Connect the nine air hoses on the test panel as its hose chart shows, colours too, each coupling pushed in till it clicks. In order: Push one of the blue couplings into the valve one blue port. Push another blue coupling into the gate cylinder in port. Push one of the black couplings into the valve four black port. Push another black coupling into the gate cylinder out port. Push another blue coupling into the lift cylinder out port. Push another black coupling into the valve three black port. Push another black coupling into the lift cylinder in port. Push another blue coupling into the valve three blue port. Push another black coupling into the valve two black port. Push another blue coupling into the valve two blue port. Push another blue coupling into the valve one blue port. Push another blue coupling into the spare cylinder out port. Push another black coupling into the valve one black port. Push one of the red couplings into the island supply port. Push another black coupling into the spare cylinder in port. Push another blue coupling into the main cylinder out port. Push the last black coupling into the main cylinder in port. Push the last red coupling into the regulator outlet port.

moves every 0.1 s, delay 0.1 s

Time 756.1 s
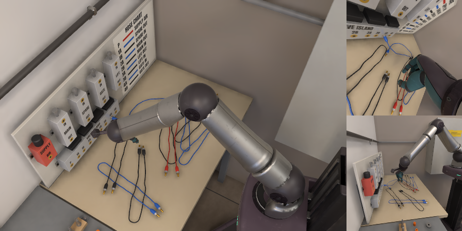C553 R466785438525597500499500600012t515528624i515566625m506543574r490540566l479539559e518673391

R511514489502478485500
R511514489503478486500
R512514491504478486500
R512515491504478487500
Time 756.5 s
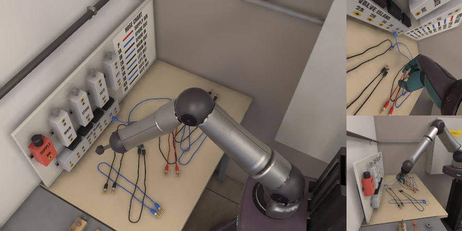C553 R469789435539592510476500597012t515528624i515566625m506543574r490540566l479539559e516674389

R513515491505477487500
R513515491505477488500
R513514492506477488500
R512514493507477489500
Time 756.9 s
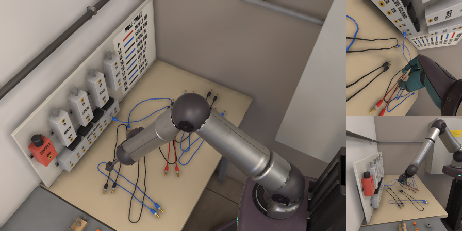C553 R473794433547585525453500588012t515528624i515566625m506543574r490540566l479539559e513675385

R512514494507477490500
R511515495508477490500
R510515496508476491500
R509514497508476492500
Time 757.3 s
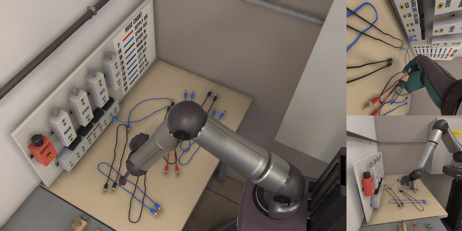C553 R476798432548577543433500574012t515528624i515566625m506543574r490540566l479539559e511677380

R506512500507475494500
R503510504506475495500
R498508508504474497500
R493506513502474499500
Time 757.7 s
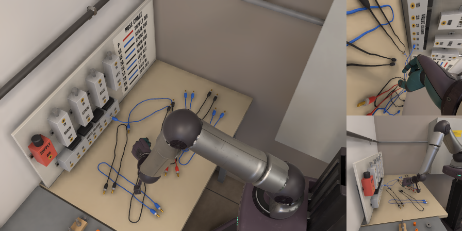C553 R477802433539569561416500554012t515528624i515566625m506543574r490540566l479539559e508680376

R487502519499474500500
R481499524496474502500
R475496529492475502500
R471493533490475503500
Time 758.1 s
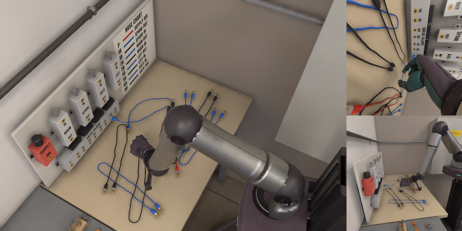C553 R472803439521570568404500529012t515528624i515566625m506543574r490540566l479539559e508680379

R467492537488476502500
R466492540487477502500
R466495543486480501500
R469498543487482501500
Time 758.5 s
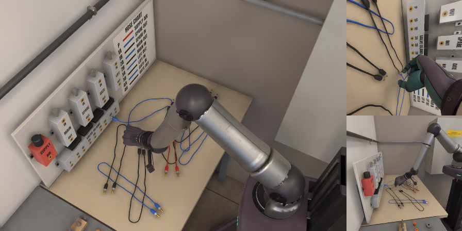C553 R461802449504578562400501505012t515528624i515566625m506543574r490540566l479539559e516678395

R476502538490487501500
R485505530493492501500
R492504519
R496503510498498501500
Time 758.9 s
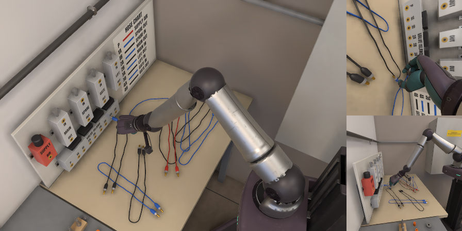C553 R453803459496584554400501491012t515528624i515566625m506543574r490540566l479539559e526683414

hold
hold
hold
hold
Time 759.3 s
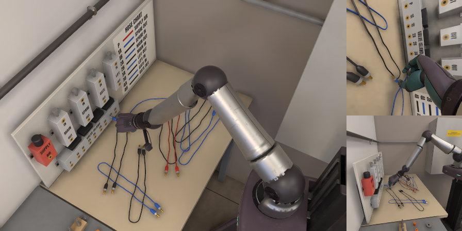C553 R452804461495585553401500490012t515528624i515566625m506543574r490540566l479539559e528685419

R500505503
R500512507
R499520512
R499525515
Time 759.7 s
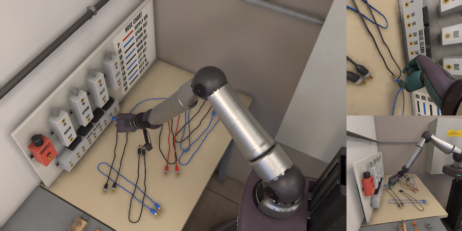C553 R452806462495585552401500490012t515528624i515566625m506543574r490540566l479539559e528687420

R499525515
R500522514
R500516510
R500510506
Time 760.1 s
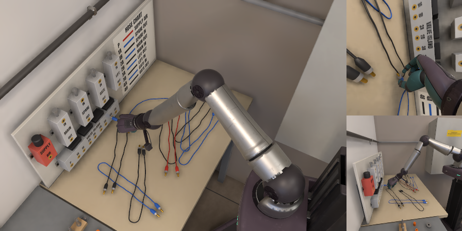C553 R451813467495585552401500490012t515528624i515566625m506543574r490540566l479539559e527694424

hold
hold
hold
hold
Rt500505500i500496500
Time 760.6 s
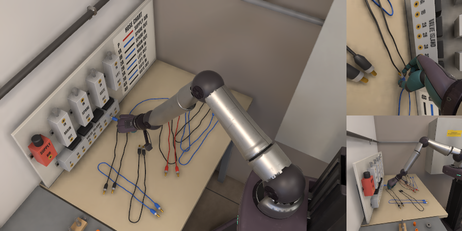C553 R451815468495585553401500490012t515528624i515566625m506543574r490540566l479539559e527697425

hold
Ri500495500
Rt501505500i501495500
Rt501505500i501494500
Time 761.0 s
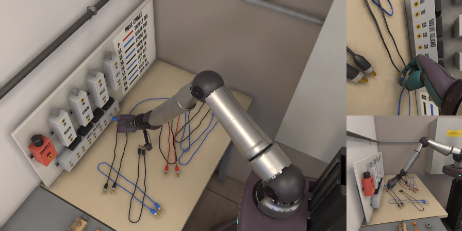C553 R451815468494585553401500490007t514532624i515564626m506543574r490540566l479539559e527697425

Ri501494500
Ri501492500
Rt500501500i501494499
Rt501507498i502490497m500500499
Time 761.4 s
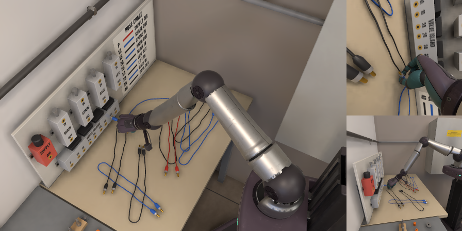C553 R451815468494585553401500490002t515535625i515561627m506543575r490540565l479539559e528697425

Rt501513496i502486495m500500497r500501498l500500498
Rt502516495i503483494r500500497l501500497
Rm500500497r500500497
Rm500500497r500500497l501501497
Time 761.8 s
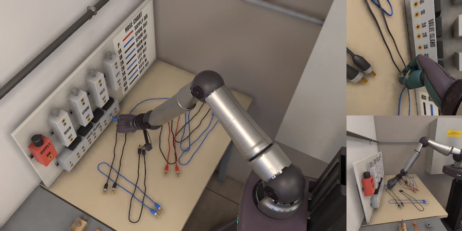C553 R451815468494585553401500490001t515536625i515559626m506544572r490540564l479539558e528697426

Rm500500497r500500497
Rm500500497r500500497l500500498
Rm500500497r500500497l500500498
hold
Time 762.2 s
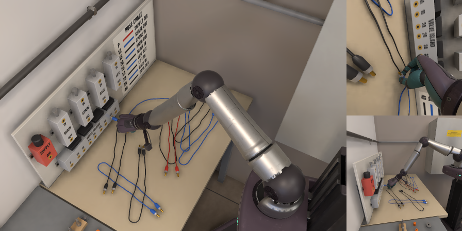C553 R451815468494585553401500490000t515536625i516559626m506544569r490540560l479540555e528697425

Rm500500497r500501497l500501498
hold
Rm500500497l500501498
hold
Rm500501498r499501499l500501499
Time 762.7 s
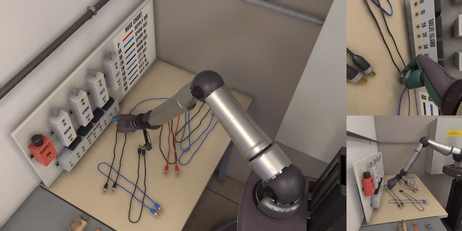C553 R451815468494585553401500490001t515536625i516559626m506544564r490541557l479541551e528697425

hold
R505500498
R509498495t502516495i503482494r500501499
R516497490
R523496485
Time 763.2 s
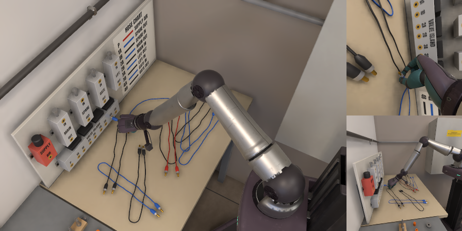C553 R452814467495585553401500490001t515536625i516559627m506545563r490542556l478542551e528696425

R530496482t501512496i502487495r500501500
R534496481t501509498i501490497e514483502
R536498481m500500501r500500501l500500501
R536499481m500499502r500499502
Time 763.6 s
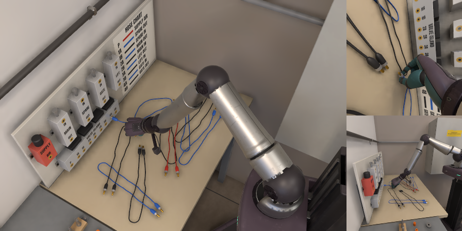C553 R461814462495585553401500490002t515535625i516559626m506545563r490543556l478542551e531692425

R536501483l501499502
R533501485
R529501488
R524501491
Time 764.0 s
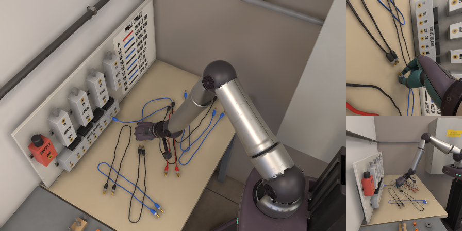C553 R471814457495585553401500490001t515535625i516559627m506544565r490542558l479541553e535688426

R517500494
hold
hold
hold
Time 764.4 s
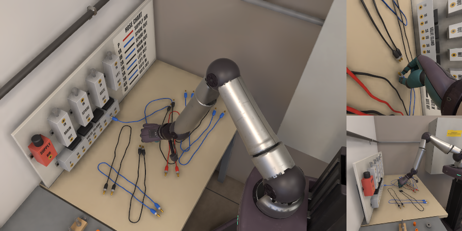C553 R476814456495585553401500490001t515535625i516559627m506544565r490542558l479541553e538686427

hold
hold
hold
hold
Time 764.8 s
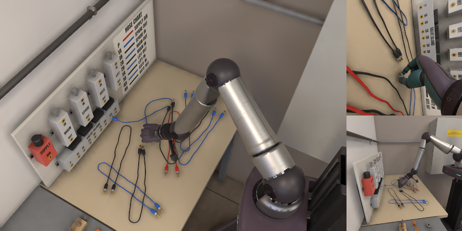C553 R477814456495585553401500490001t515535625i516559627m506544565r490542558l479541553e538686427

hold
hold
hold
hold
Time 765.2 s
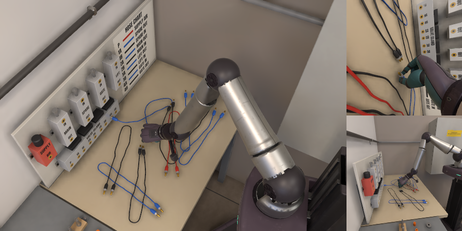C553 R477814456495585553401500490001t515535625i516559627m506544565r490542558l479541553e538686427

hold
hold
hold
hold
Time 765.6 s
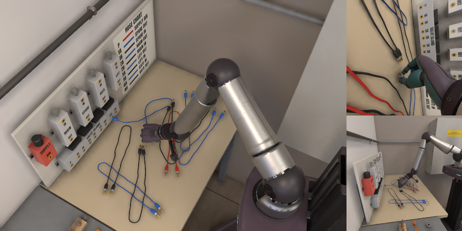C553 R477814456495585553401500490001t515535625i516559627m506544565r490542558l479541553e538686427

hold
hold
Rt501508497i501491497m500500501
Rt500503499i500496499
